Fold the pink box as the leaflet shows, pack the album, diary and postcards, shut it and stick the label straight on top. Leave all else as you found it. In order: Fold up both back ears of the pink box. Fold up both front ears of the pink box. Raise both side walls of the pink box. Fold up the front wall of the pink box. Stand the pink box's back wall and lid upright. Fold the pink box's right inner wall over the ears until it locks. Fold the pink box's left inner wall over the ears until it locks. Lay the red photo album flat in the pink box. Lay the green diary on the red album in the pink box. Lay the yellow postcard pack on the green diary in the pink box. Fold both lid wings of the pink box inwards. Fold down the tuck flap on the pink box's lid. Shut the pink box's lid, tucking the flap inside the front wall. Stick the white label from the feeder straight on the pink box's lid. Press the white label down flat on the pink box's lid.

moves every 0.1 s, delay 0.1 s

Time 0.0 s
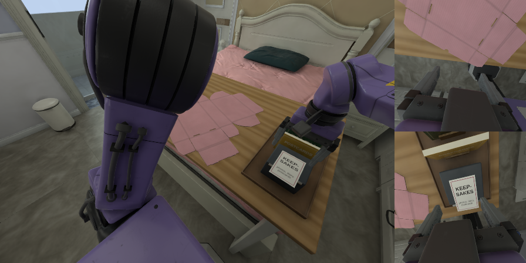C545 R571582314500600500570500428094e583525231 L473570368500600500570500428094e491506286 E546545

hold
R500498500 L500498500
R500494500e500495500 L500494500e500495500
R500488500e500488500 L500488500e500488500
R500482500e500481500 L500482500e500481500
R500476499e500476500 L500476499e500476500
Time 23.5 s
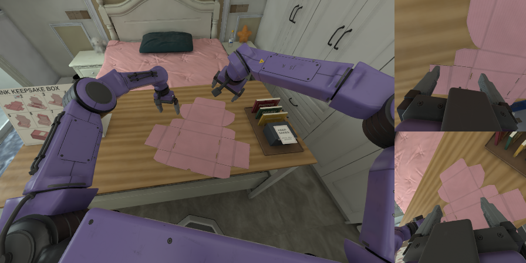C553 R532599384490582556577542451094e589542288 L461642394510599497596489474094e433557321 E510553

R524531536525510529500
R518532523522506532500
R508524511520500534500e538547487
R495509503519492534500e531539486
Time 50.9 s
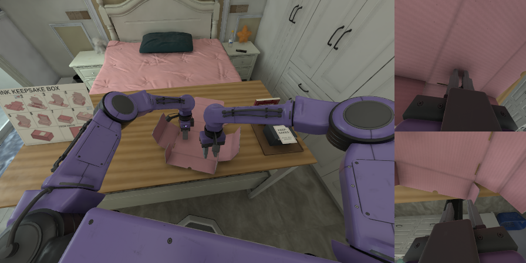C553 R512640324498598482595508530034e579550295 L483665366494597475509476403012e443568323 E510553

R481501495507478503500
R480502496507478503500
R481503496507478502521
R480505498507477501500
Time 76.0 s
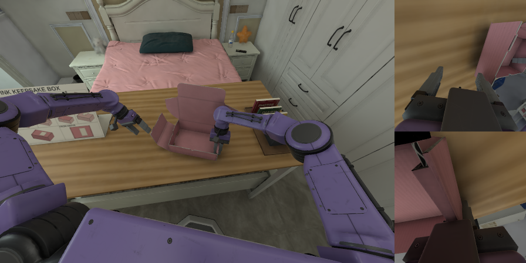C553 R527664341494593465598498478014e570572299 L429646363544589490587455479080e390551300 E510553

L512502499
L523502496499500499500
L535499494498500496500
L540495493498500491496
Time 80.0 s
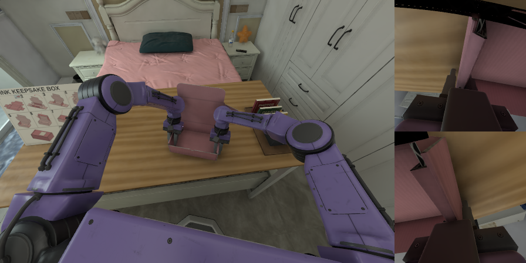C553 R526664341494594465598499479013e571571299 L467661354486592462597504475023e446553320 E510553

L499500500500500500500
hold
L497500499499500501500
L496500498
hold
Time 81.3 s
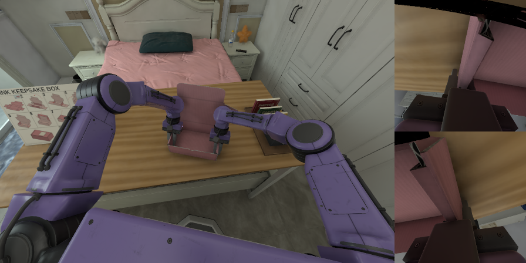C553 R526664341493594466598499479013e571571299 L466660353487591462597504476016e445552320 E510553

L496506500
L496511500500502502494
L496515499
L495519497
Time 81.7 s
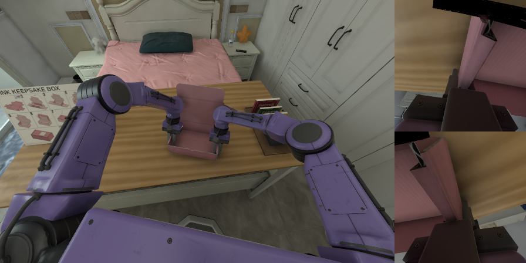C553 R526664341493594466598499478013e571572300 L465661354487592462597504476015e445554321 E510553

L495522496
L494523495
hold
L494519494
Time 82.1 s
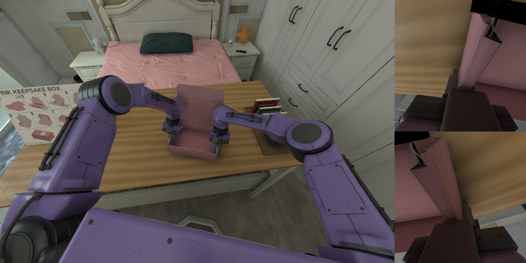C553 R526664341493594466598499478013e570572300 L465663355488593465597504476015e445554322 E510553

L494517494496501503500
L494516494495501503510
L494516493495501503504
L495516493
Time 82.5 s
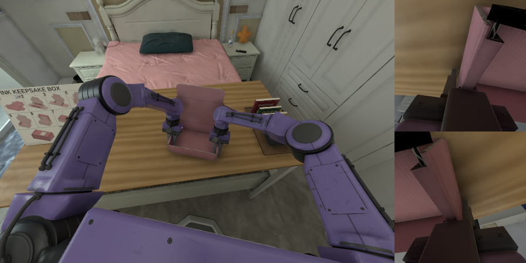C553 R526664341493594466598499478013e570572300 L465664355487593466597504476019e445554322 E510553

L496515492
hold
hold
R500493504499500501527 L499502493492499500521
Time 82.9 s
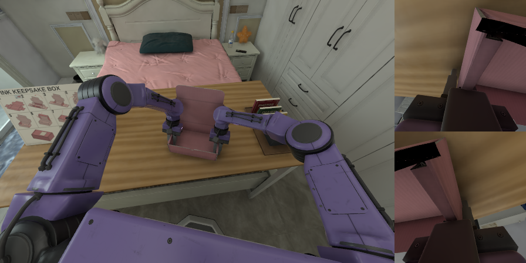C553 R526664341494594466598499478013e571572300 L465664355487594468597505476019e445553322 E510553

R498483506500500503500 L500489494493498498500
R497467506507500503500 L501472496499497496500
R498452505515501500500e526450491 L501456501509498494500
R501442503521501497500 L503445503517499494500
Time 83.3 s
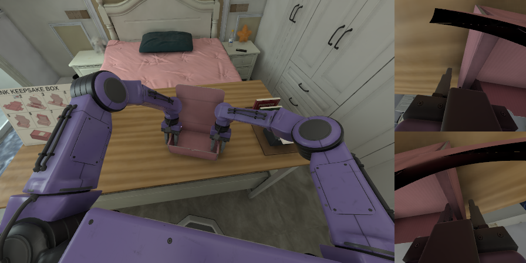C554 R526655341492596472598502478040e575563296 L466657353492594468598501478040e442546317 E510553

R505440502523500496500 L501443502520500494500
R518447505520494497500 L493451494519500495500e477443467
R534457508514488497500 L481462484515500496500
R548469509507482497500e536482480 L469477470509500498500
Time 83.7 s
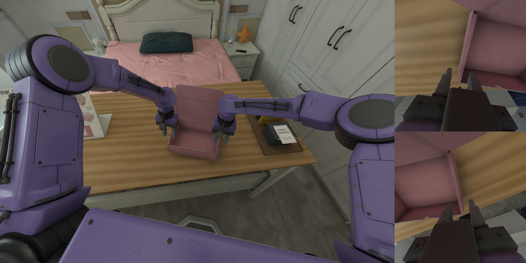C553 R530637344496600495599503483040e584545292 L464641353498599489598500478040e435526309 E510553

R557477508503478497500e537494482 L462489459
R561483507500476497500e537503483 L458496451501500500500
R562485507499475497500e533505484 L456499448
R562486507498476497500e530505484 L455500448
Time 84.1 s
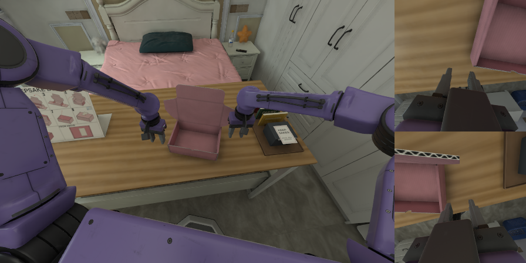C553 R552629347500600497599500513040e596544285 L449637336499600494598500478040e425516297 E510553

R562486507498476496500e528506484 L454501448
R562486507498476496500 L455501448
R563486507498475496500 L455501448
R563486507498475497500 L455500448
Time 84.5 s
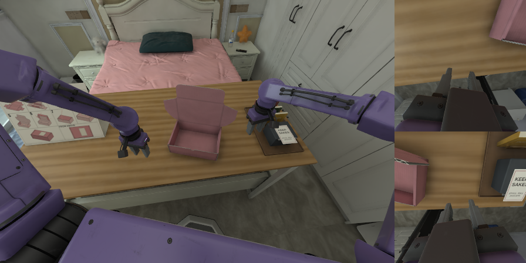C553 R570625349505600496593497537040e605545280 L436638322499600494598499478040e417511286 E510553

R563485507498475497500e520507485 L457500451
R562485507498476497500e518508487 L469501465
R562486507498476496500e516509488 L483501481
R562486508499476497500e514508489
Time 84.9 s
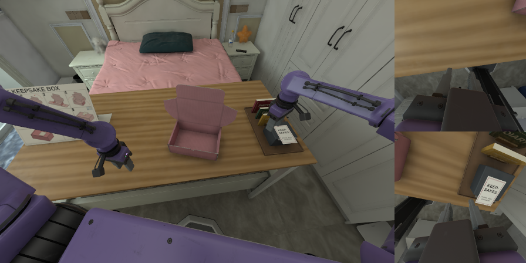C553 R593620351509599496577495564040e611548276 L425638309499600494598499478040e413508277 E510553

R560487508499477497500e512508491
R544491506499483498500
hold
R507498500
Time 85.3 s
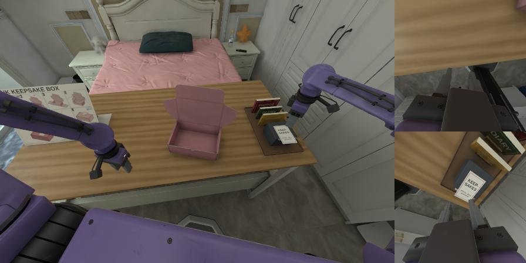C553 R606617353512599497564495577040e614550273 L424638309499600493598500478040e412508277 E510553

hold
hold
hold
hold
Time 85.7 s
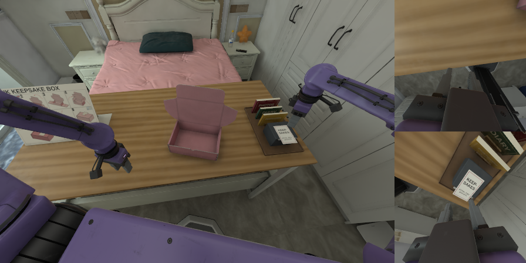C553 R607617353512599497564495577040e614550273 L424638309499600493598500478040e413508277 E510553

hold
R500500498 L500499498
hold
L500499498
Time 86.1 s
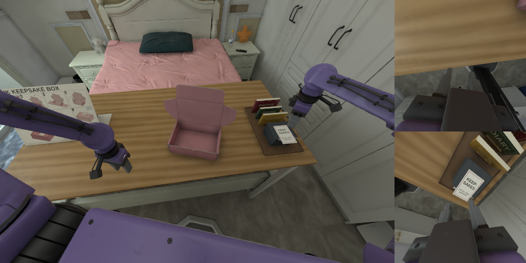C553 R607617352512599497564495577040e614550272 L424638308498600493598500478040e413508276 E510553

R501500498
hold
hold
R500500500
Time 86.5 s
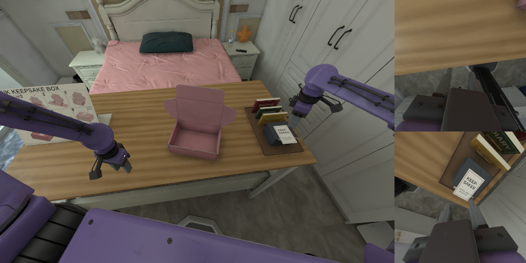C553 R607617352512599497564495577040e615550272 L424637308498600493598500478040e413507276 E510553

B500500499
B500500492
B500500480
R501500499 B500500466
R502500499 L502499500 B500500453
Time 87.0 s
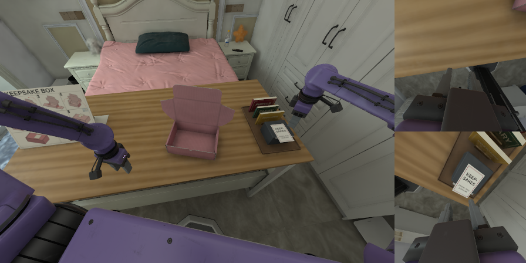C553 R607616352512599497564495577040e615550272 L424638308499600493598500478040e413507276 E510553

B500500442
R502500499 B500500433
B500500426
R501500499 L500500500 B500500422
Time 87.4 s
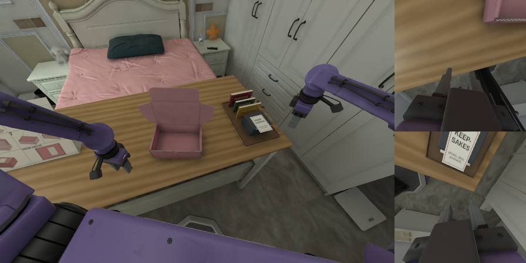C553 R607617352512599497564495577040e613550275 L424637308499600493598500478040e411507274 E510553

B500500420
R501500499 B500500421
B500500423
B500500429
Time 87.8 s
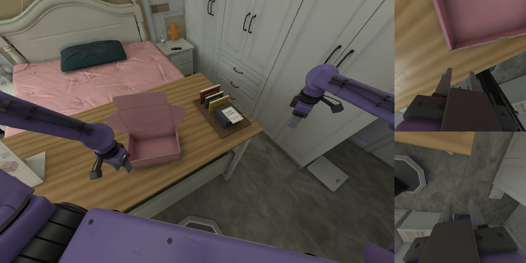C553 R607617352512599497564495577040e613550275 L424637308498600493598500478040e411507274 E510553

B500500437
R499499500 B500500448
R498499500 B500500459
R498499501 B500500472
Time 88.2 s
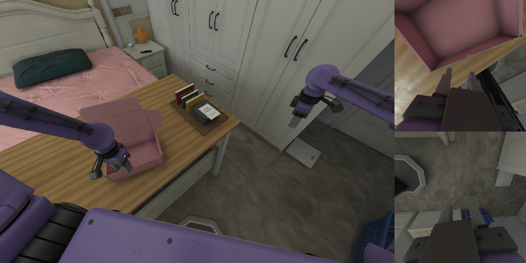C553 R607617352512599497564495577040e614550273 L424637308498600493598500478040e412507276 E510553

B500500486
R498500501 L498500499 B504500503
R498500501 B513500521
R497500502 B524501540
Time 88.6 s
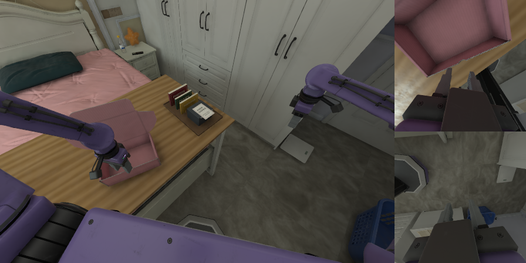C553 R607616353512599497564494577040e614550273 L424637309498600493598500478040e413508278 E510553

R498502505 B534502556
R498503506 L499502504 B540502566
R498502504 B543503567
B541502564
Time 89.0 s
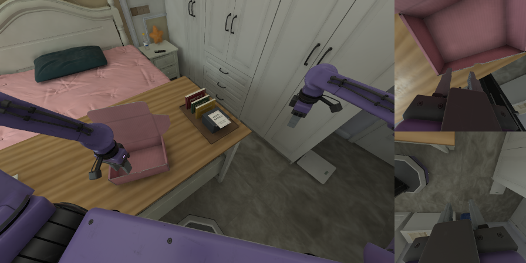C553 R606617352512599497564495577040e615550266 L424637308498600493598500478040e413507275 E510553

R498498498 B534502554
B524501539
R501498497 B513500521
R502498496 B504500510
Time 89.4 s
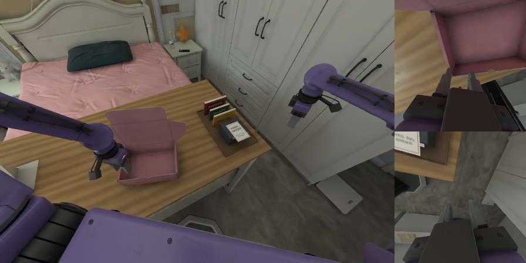C554 R606617352512599496564495577040e614550271 L424638307499600493598500478040e413507275 E510553

R503499495 L502498497 B500500513
R501499497 L501499498 B499500527
B500500541
R497500503 B500500553
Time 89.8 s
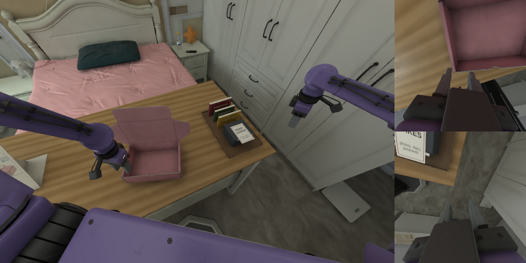C553 R606617352512599497564495577040e615550270 L424637308498600493598500478040e413507278 E510553

L497501501 B500500562
R498499501 B500500570
R499499499 B500500576
B500500580
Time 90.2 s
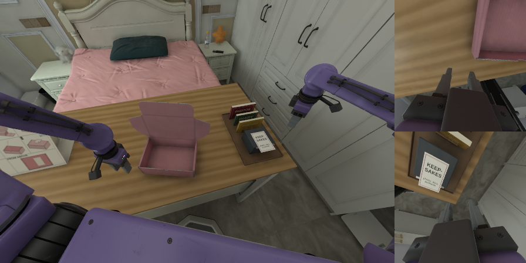C553 R606616353512599497564495577040e614550272 L424637308498600493598500478040e412507276 E510553

L500500499500499500500 B500500581
B500500580
B500500577
B500500572
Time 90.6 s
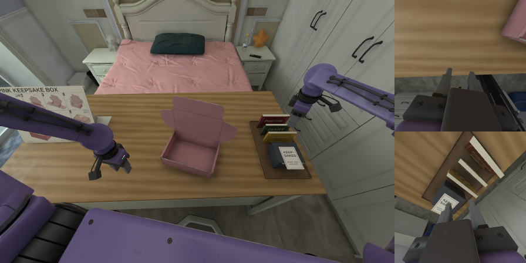C553 R606617352512599497564495577040e615550269 L424637307499600493598500479040e414507278 E510553

B500500564
L500500500 B500500554
R501500499 B500500543
L501500501 B500500531
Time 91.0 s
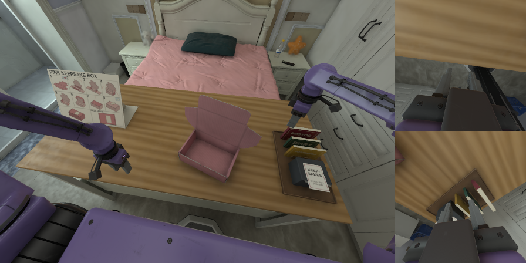C553 R606617353512599497564495577040e614550273 L424637308499600493598500479040e413507276 E510553

R502500499 B500500518
R502500499
R503500498 L502499500500501500500
R502500499
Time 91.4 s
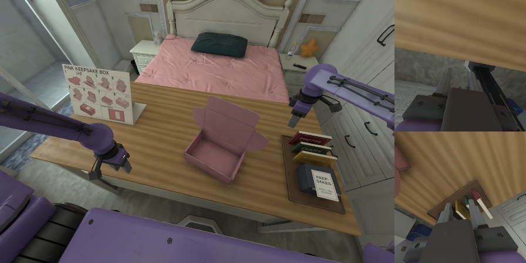C553 R607617352512599497564495577040e614550272 L424637308499600493598500479040e413507276 E510553

hold
hold
hold
E493498
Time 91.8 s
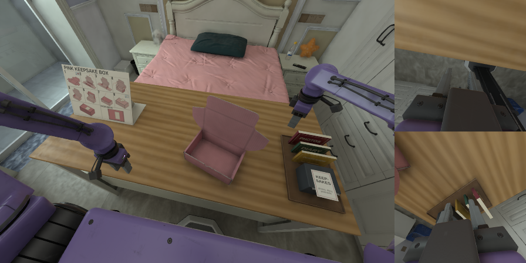C553 R607616352512599497564495577040e614550272 L424637308499600493598500478040e413507276 E510553

E470494
E438489
E409484
E395482
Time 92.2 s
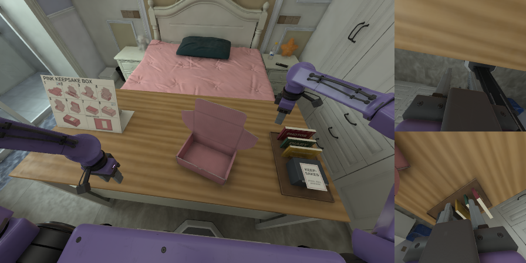C551 R582617370513599499548495588040e605550293 L411638292500600493600500497040e406508258 E499551

E402483
E429488
hold
hold
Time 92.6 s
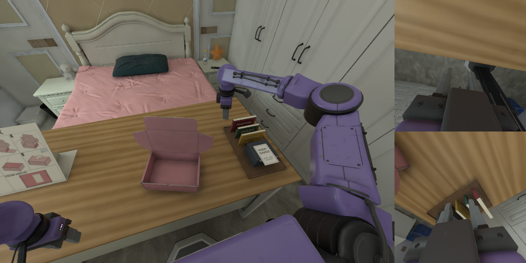C548 R530618389512599504515495599040e578551324 L396639256502600493595500532040e403509223 E479548

hold
hold
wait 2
R518505510499493499500
R535510521499487497500
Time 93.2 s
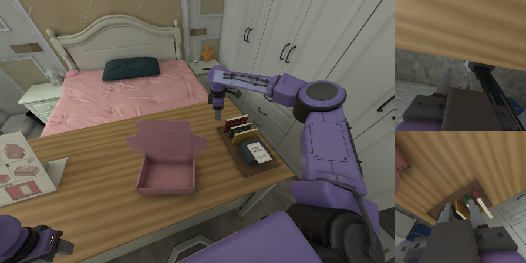C548 R528618389512599504513495599040e577552325 L396639255503600493594500533040e403509222 E479548

R550515530498482496500
R554516533498480495500
R555517534498479495500e503520503
R554517533499480495500e501520504
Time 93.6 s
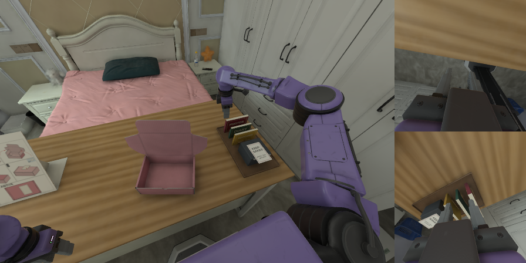C548 R545623400516599504490498600040e578557326 L396639255503600493594500533040e403509222 E479548

R549521530499481495500e498523505
R542525526499484496500
R529521518499489497500
hold
